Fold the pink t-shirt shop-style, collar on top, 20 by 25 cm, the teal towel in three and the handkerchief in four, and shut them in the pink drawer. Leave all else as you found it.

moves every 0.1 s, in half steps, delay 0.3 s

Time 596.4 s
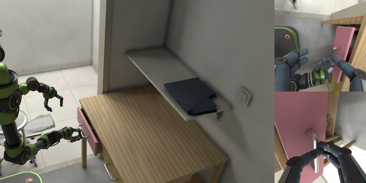C535 R441865613565560548452580464000t500500639i512504645m488504646e378801508 L397824635527596502588474539057t500538646i512463647m488463647e296795581

R514494511t500499500
R514494511m500498499
R511494509503500500500
Rt500500501m500497499
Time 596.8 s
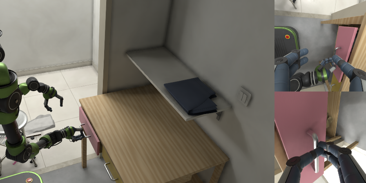C535 R444865614566558547453581466000t500500639i512504645m488504646e379801512 L397824635527596502588474539057t500538646i512463647m488463647e296795581

Rt500501501i500496498m500496498
R503496502501502498500i500495498m500495498
Rt500502501m500494498
Ri500494498
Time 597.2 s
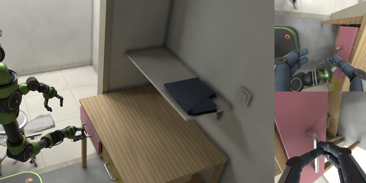C535 R446865615566558548453581466000t500500639i512504645m488504645e379801513 L397824635527596502588474539057t500538646i512463647m488463647e296795581

Rt500502501
Rt500505499i500492496m500491496
R503498502t500512494i500486493m500486493
R505498504t500514492i500483491m500483491
R506496505t500514492
R506496505i500483491m500483491
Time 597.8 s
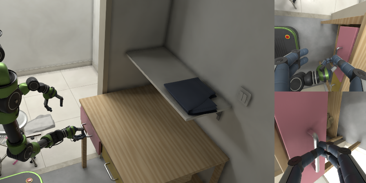C535 R446864615567558547453582467000t500501641i512504646m488504646e379801513 L396824635527596502588474539057t500538646i512463647m488463647e296795581

R508496506
R511496506
R511496506
R508496506
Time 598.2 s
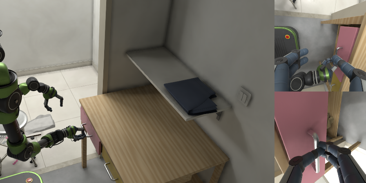C535 R447864616567558547453582467000t500503640i512503646m488502646e380801514 L397824635527596502588474539057t500538646i512463647m488463647e296795581

R506494505
R506494505
hold
hold
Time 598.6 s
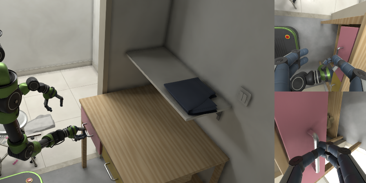C535 R448864616567558547453582467000t500503640i512503645m488502645e380800515 L397824635527596502588474539057t500538646i512463647m488463647e296795581

hold
R505494504
R506494505
R508494506
R508494506
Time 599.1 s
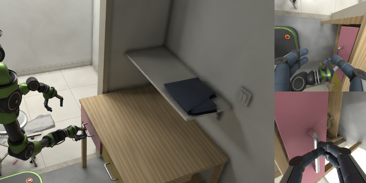C535 R449864617567558547453582467000t500503640i512503646m488502645e380800515 L397824635527596502588474539057t500538646i512463647m488463647e296795581

R508494506
R508494506
R508492506
R508492506
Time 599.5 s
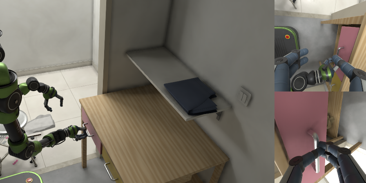C535 R449864617567558547453582467000t500503640i512503646m488502645e381800516 L397824635527596502588474539057t500538646i512463647m488463647e296795581

R508492506
hold
R505494504
hold
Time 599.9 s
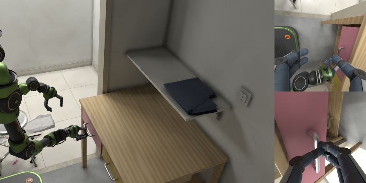C535 R450864618567558547453582467000t500503640i512503646m488502645e381800517 L397824635527596502588474539057t500538646i512463647m488463647e296795581

hold
hold
R503494502
R505494504
R506496505
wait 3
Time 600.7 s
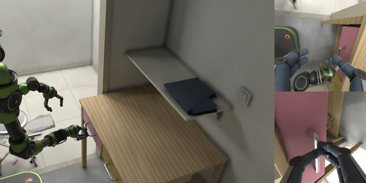C535 R451864618567558547453582467000t500503640i512503646m488502645e381800517 L397824635527596502588474539057t500538646i512463647m488463647e296795581

R502496501
R497496500
R492496497
R489498494
R486498492
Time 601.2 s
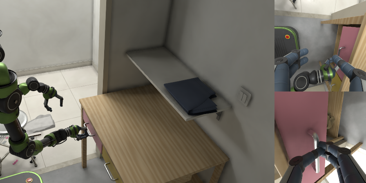C535 R451864618567558547453582467000t500503640i512503646m488502645e381800517 L396824635527596502588474539057t500538646i512463647m488463647e296795581

R483500489
R481500488
R483500487
R483498487
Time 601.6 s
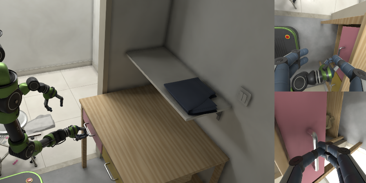C535 R449864617567557547453582467000t500503641i512502645m488502645e381800516 L397824635527596502588474539057t500538646i512463647m488463647e296795581

R481500485t500511494i500486493m500486493
R479498484t500505497i500491496m500491496
R479498484t500502499i500494497m500494497
R478498483499500502500t500498500i500498498m500498498
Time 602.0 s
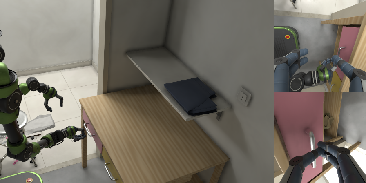C535 R446864615567558547453582467000t500503641i512502645m488502645e379801513 L397824635527596502588474539057t500538646i512463647m488463647e296795581

R479496481498498503500t500492502i500503500m500504500
R480494480496498505500t500482503i500513501m500513501
R480492477496500505500t500486504i500509502m500509502
R481490475496500505500t500483503i500514501m500514501
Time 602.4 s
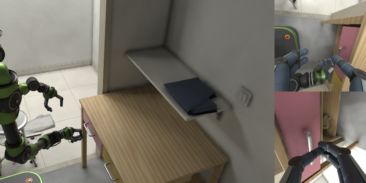C535 R442864612566558547453581467000t500500641i512503646m488503646e378801509 L397824635527596502588474539057t500538646i512463647m488463647e296795581

R481488473496500505500t500493501i500507500m500507500
R482486471t500491501i500509500m500509500
R481484468498500503500t500496500i500505500m500505500
R484482465496500505500t500493500i500507500m500507500
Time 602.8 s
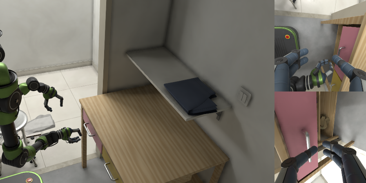C535 R439863608564561546450579464015t500483645i512515647m488515647e376801503 L397824635527596502588474539057t500538646i512463647m488463647e296795581

R485478463496500505500t500496500i500504500m500504500
R485478461496500505500t500494501i500506500m500506500
R485476461
R486474459498500503500t500494501i500506500m500506500
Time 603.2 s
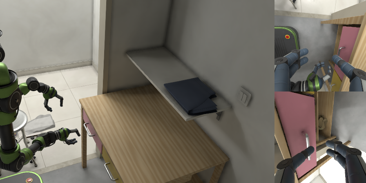C535 R436860602562564545448577463030t500476645i512523647m488523647e375801496 L397824635527596502588474539057t500538646i512463647m488463647e296795581

R486474459496500505500t500497500i500503500m500503500
R487474457t500494500i500506500m500506500
R488472456496500505500t500497500i500503500m500503500
R490470454t500494500i500506500m500506500
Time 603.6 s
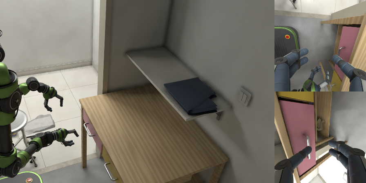C535 R433856595561566543446575461042t500470646i512529647m488529647e373800487 L397824635527596502588474539057t500538646i512463647m488463647e296795581

R490468454499500504500t500497500i500503500m500503500
R490470454498500503500t500494500i500507500m500507500
R491470456498500503500t500497500i500503500m500503500
R493470457498500503500t500494500i500507500m500507500
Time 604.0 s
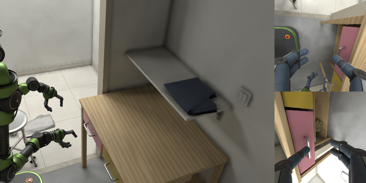C535 R431851587559569542444572460052t500465646i512534647m488534647e371798478 L397824635527596502588474539057t500538646i512463647m488463647e296795581

R493470457498502503500t500496500i500503500m500503500
R493470457498500503500t500494500i500506500m500506500
R492470458498500503500
R493472460498500503500t500495500i500505500m500505500
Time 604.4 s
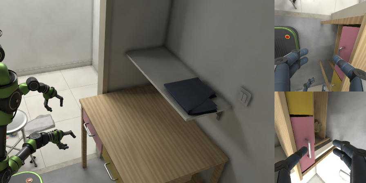C535 R430845579557571541442570459063t500460646i512539647m488539647e368795469 L397824635527596502588474539057t500538646i512463647m488463647e296795581

R494472462498500503500t500496500i500504500m500504500
R495474464498500503500t500496500i500504500m500504500
R494476468
R497484478
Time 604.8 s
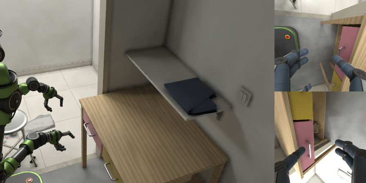C535 R428840571555573540441568458073t500454646i512544647m488544647e365791461 L397824635527596502588474539057t500538646i512463647m488463647e296795581

hold
hold
hold
hold
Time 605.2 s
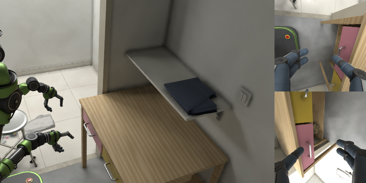C535 R427837566554574539440567457079t500451646i512547647m488547647e362788456 L397824635527596502588474539057t500538646i512463647m488463647e296795581

hold
hold
hold
hold
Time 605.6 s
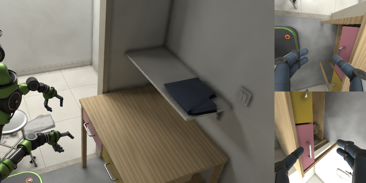C535 R428836566555574539440567457079t500451646i512547647m488547647e362788456 L397824635527596502588474539057t500538646i512463647m488463647e296795581

hold
hold
hold
hold
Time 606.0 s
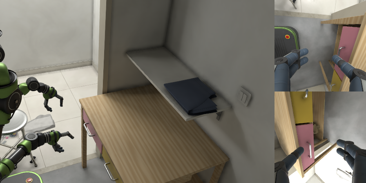C535 R428837566555574539440567457079t500451646i512547647m488547647e362788456 L397824635527596502588474539057t500538646i512463647m488463647e296795581

done
